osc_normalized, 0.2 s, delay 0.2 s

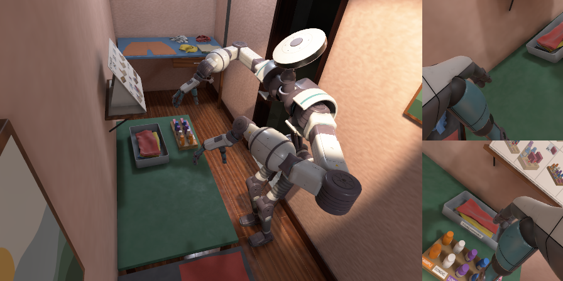R 546 -361 271, 7 2 -100, 98 17 7, 119, tips 22 -13 152, 30 128 154, 5 130 154. L 548 186 272, 8 -1 -100, -98 17 -8, 119, tips 22 14 152, 30 -130 154, 6 -130 155. Base. Camera 861 1038 1110, -27 -74 -62, -96 29 7

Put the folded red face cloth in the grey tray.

done
